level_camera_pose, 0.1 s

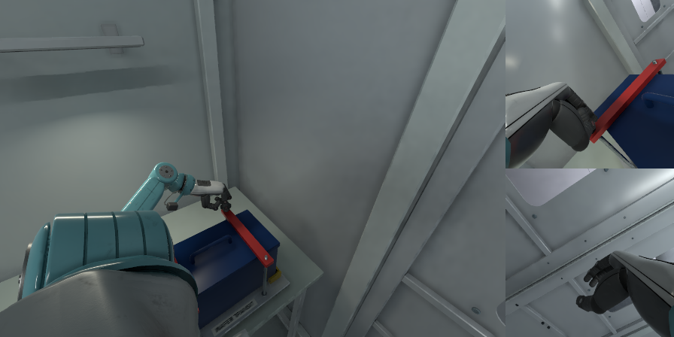R 567 435 -250, 53 85 -3, 75 -46 47, 30, tips 15 24 124, 21 69 125, 4 69 125. L -95 507 537, 34 94 3, -89 33 -33, 0, tips 21 -44 80, 17 -51 126, 6 -43 75. Base. Head 57 33. Camera 1461, 0 54 84, 100 0 0
R642609188553585497575454547030t500500500i500500500m500500500 L476627384534594503411533467000t500500500i500500500m500500500 B500500500 E500500

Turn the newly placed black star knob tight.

Rm500499500 L471627388534594504413533463000i500504499 B500500501
